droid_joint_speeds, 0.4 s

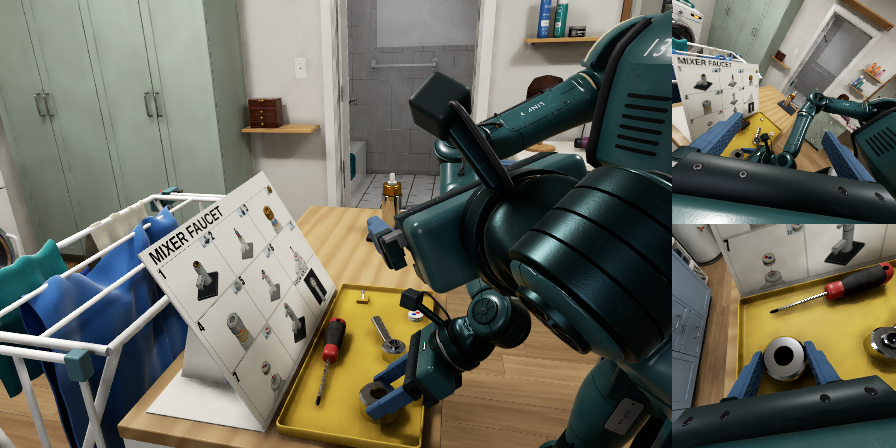R joints 68 -15 -123 80 -153 80 121, 417 126 33, 72 1 -69, 1 -100 0, 56. L joints -2 39 39 122 -59 89 -22, 339 283 382, 34 -92 -19, -86 -39 33, 110. Torso joints 490. Base. Camera 332 667 508, 24 -90 -36, -97 -24 -3

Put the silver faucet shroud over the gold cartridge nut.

[0.11, 0.08, 0.09, 0.19, 0.06, 0.12, 0.00, 0.59, 0.00, 0.00, 0.00, 0.00, 0.00, 0.00, 0.00, 0.00, 0.000, 0.000, 0.000, 0.000]
